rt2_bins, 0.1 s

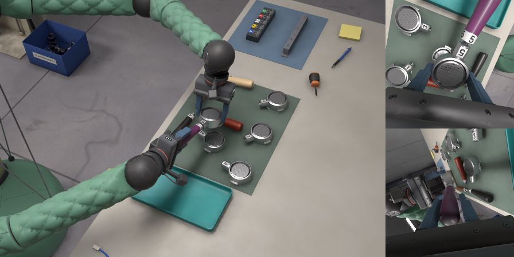R 886 206 162, -2 94 -34, -13 -34 -93, 39. L 887 348 124, 0 -21 -98, -98 -19 4, 69. Camera 1434 -529 1291, -37 53 -77, 84 54 -3

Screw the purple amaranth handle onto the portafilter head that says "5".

0 128 129 128 129 117 132 213 128 128 128 128 128 128 118
